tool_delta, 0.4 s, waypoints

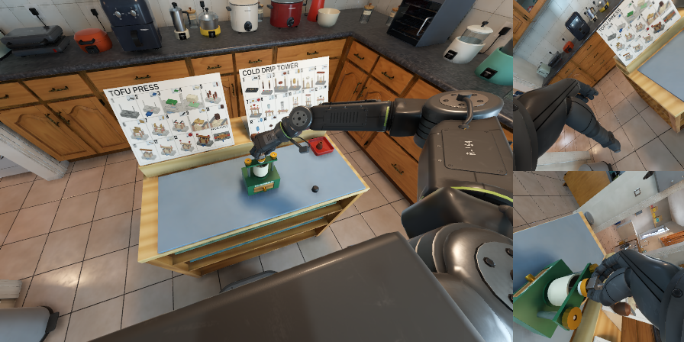R 17 480 413, -17 95 27, -94 -7 -33, 17, tips 12 23 104, 20 53 105, 5 53 105, -9 36 47, -18 35 43. L -547 278 45, 0 100 0, 29 0 -96, 81, tips 13 10 103, 18 -89 104, 3 -89 105, -11 -90 102, -24 -88 86. Base. Head -17 54. Camera 1464, 0 81 58, 100 0 0

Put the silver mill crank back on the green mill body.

R500500500500500500506t500497500i500504500m500504500r500500500l500500500 L500500500 B500500500
